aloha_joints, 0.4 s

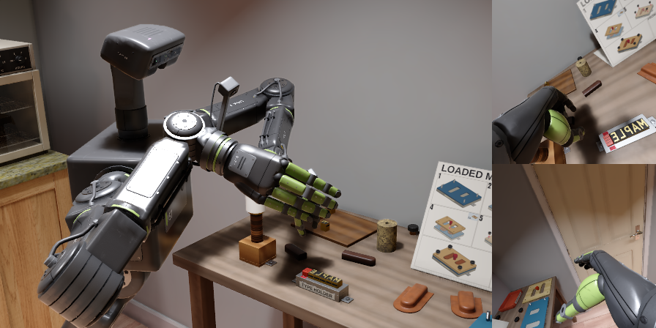R joints 105 76 -59 142 -122 98 -49, 417 -286 441, 77 35 -53, 49 -86 15, 96, tips 15 -12 123, 21 106 124, 4 106 125, -13 107 122, -28 104 102. L joints 105 49 -115 140 64 -104 152, 359 239 131, 8 -4 -100, -50 -87 -1, 21, tips 15 -22 124, 15 -72 126, 6 -43 74, -10 -40 66, -22 -39 59. Torso joints 449. Base. Camera 493 -1221 810, -18 93 -33, 98 18 -4
[1.836, 0.847, -2.010, 2.451, 1.114, -1.820, 2.661, 0.22, 0.015, -0.022, 0.124, 0.015, -0.072, 0.126, 0.006, -0.043, 0.074, -0.010, -0.040, 0.066, -0.022, -0.039, 0.059, 1.834, 1.320, -1.031, 2.480, -2.123, 1.710, -0.851, 1.00, 0.015, -0.012, 0.123, 0.021, 0.106, 0.124, 0.004, 0.106, 0.125, -0.013, 0.107, 0.122, -0.028, 0.104, 0.102, 0.449, 0.000, 0.000, 0.000]

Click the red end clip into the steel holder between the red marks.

done
